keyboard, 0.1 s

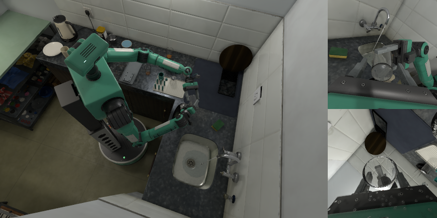R 271 1121 585, 53 20 82, -58 80 17, 59. L 263 1105 608, 21 35 -91, -90 -30 -32, 81. Base. Camera 2223, 3 91 42, 100 -4 0

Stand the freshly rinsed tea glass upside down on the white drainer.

R> x10
